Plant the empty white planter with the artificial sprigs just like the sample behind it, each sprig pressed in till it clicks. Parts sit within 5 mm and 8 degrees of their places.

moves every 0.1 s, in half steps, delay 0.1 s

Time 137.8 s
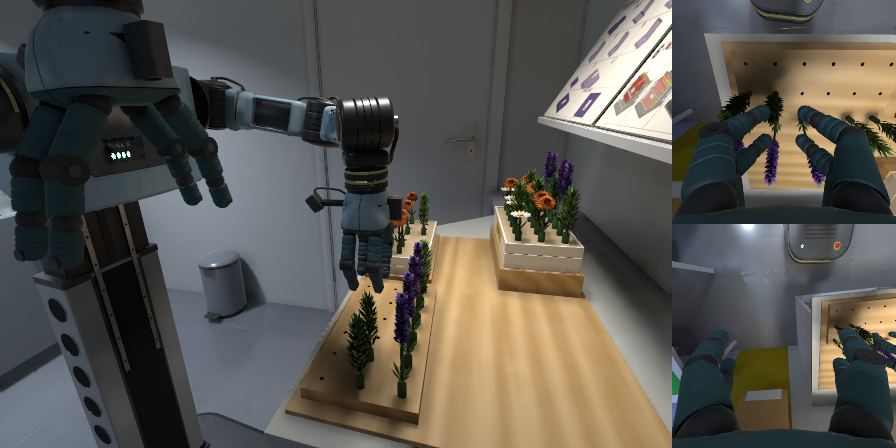C518 R461515312500600500541500591112t519434631i519566631m481566631r481434631e387463292 L507560365500600501533499595027t518522631i519478631m481478631r481521631e492506442

hold
L498500500
hold
hold
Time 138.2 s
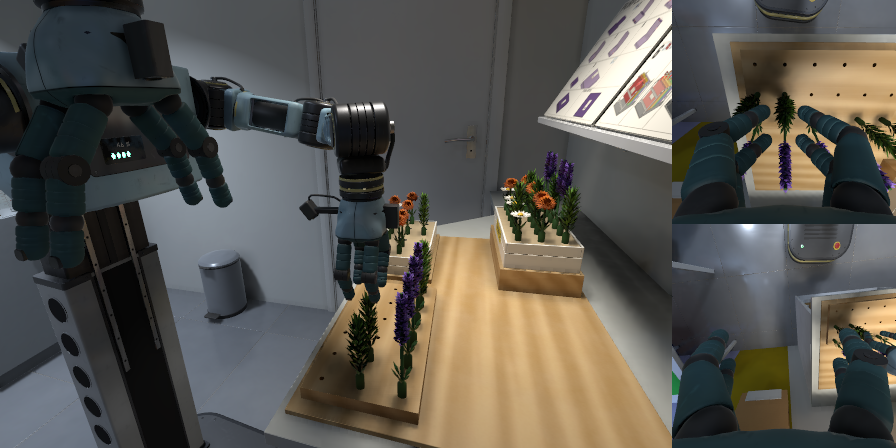C518 R461515312500600500541500591112t519434631i519566631m481566631r481434631e387463292 L506561363500600500533500595027t518522631i519478631m481478631r481521631e490507438

L500526502
L500552502i500501500
L499558504t500497500i500506499m500505499r500494499
L499546504t500501500i500501500m500499500r500500501
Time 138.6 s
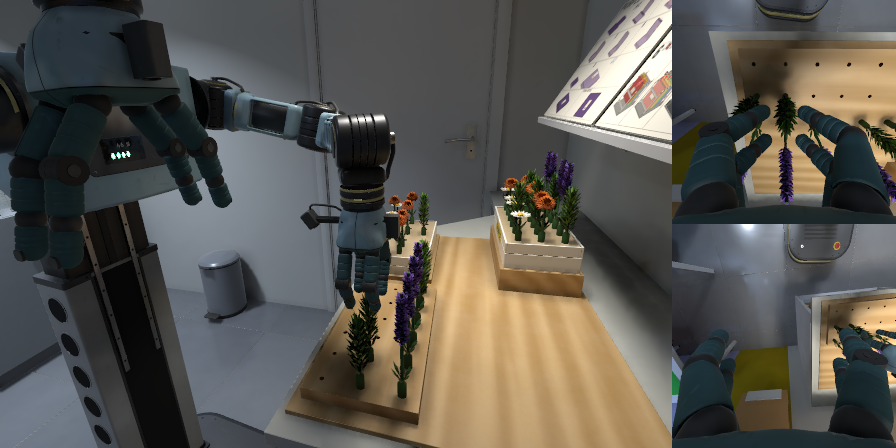C518 R461515312500600500541500591112t519434631i519566631m481566631r481434631e387463292 L506566362500600500533500595027t518522631i519478631m481478631r481521631e490509437

L499524504t500497500i500505499m500505499r500495499
Lt500500501i500498501m500499501r500502501
Lr500501500
Li500499500m500503500r500501500
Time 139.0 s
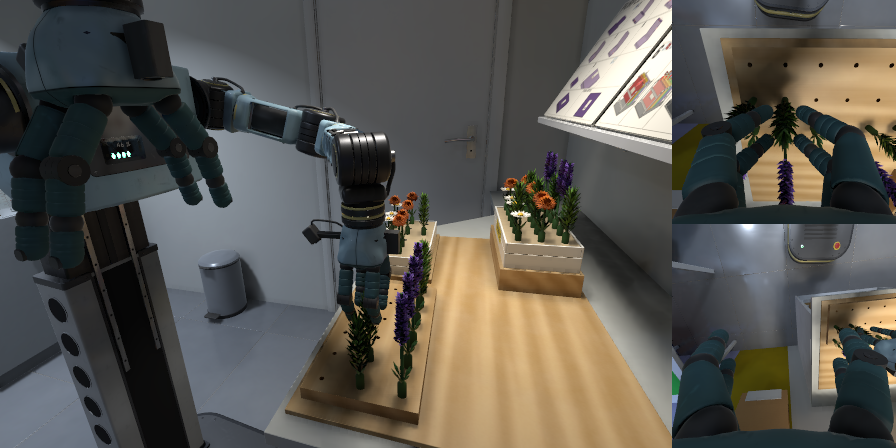C518 R461515312500600500541500591112t519434631i519566631m481566631r481434631e387463292 L506570362500600500533500595023t518520631i519481631m481480631r481519631e489511437

L500500502m500505500
hold
Lt500497499i500501500m500501500r500498500
Lt500494498i500506498m500504498r500493498
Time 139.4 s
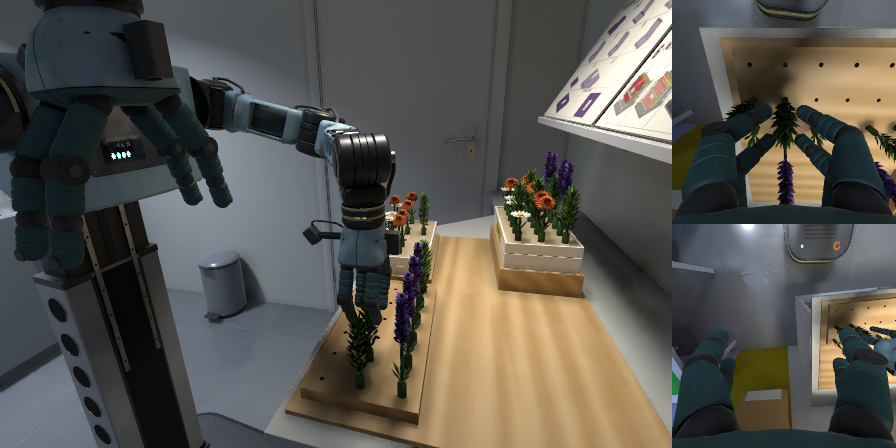C518 R461515312500600500541500591112t519434631i519566631m481566631r481434631e387463292 L506571362500600500533500595024t518521632i519480631m481483631r481520631e489511437

Lt500493497i500509497m500507497r500491497
Lt500494498i500508498m500509497
Lr500494498
hold
Lt500496499
hold
